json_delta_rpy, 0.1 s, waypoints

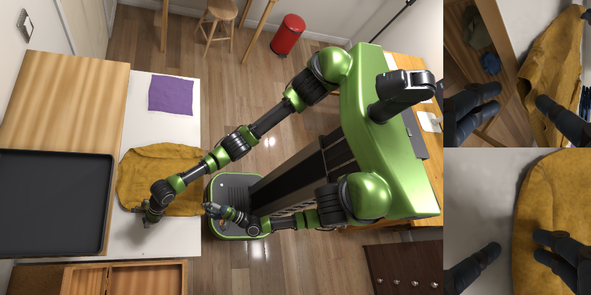R 658 170 843, 28 -13 -95, 0 -99 14, 34, tips 0 -26 145, 12 25 147, -12 25 146. L 378 139 802, 78 -28 -56, 45 -38 81, 36, tips 0 29 146, 12 -25 146, -12 -25 146. Base. Camera 629 365 2041, -24 -40 -89, -97 3 25

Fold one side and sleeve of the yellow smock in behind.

{"right": {"position": {"x": 4.0, "y": -0.1, "z": -20.0}, "rotation": {"roll": 0.0, "pitch": -0.4, "yaw": 0.4}, "thumb": {"thumb_x": 0.0, "thumb_y": 0.1, "thumb_z": 0.2}, "index": {"index_x": 0.0, "index_y": 0.4, "index_z": 0.1}, "middle": {"middle_x": 0.0, "middle_y": -0.5, "middle_z": 0.2}}, "left": {"position": {"x": 0.1, "y": 4.0, "z": 2.0}, "rotation": {"roll": 0.5, "pitch": -0.2, "yaw": 0.3}, "grip": 0.16, "thumb": {"thumb_x": 0.0, "thumb_y": -13.0, "thumb_z": -4.0}, "index": {"index_x": 0.0, "index_y": 9.1, "index_z": -2.0}, "middle": {"middle_x": 0.0, "middle_y": 9.0, "middle_z": -2.0}}, "base": {"forward": -0.3, "left": -0.1, "turn_left": 0.0}}
